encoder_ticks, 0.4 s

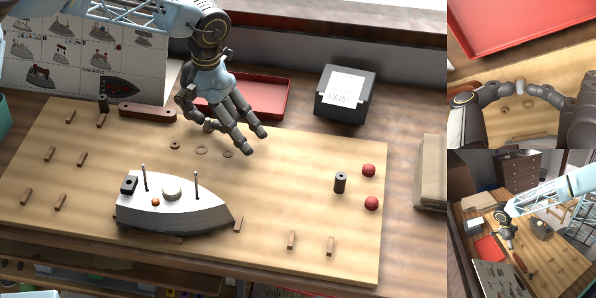R joints -2 67 -52 84 58 59 62, 735 -366 31, -1 0 -100, -60 -80 1, 19, tips 0 -24 157, 30 120 162, 0 18 158, -30 119 162. Torso joints 520. Base. Camera -401 -324 1088, 71 -5 -71, -8 -100 -2
2023,2811,1456,3005,2707,2715,2756,19,0,-24,157,30,120,162,0,18,158,-30,119,162,520,0,0,2048

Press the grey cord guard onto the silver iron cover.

2022,2811,1456,3005,2707,2715,2756,24,0,-25,158,30,125,157,0,22,160,-30,124,157,520,0,0,2048
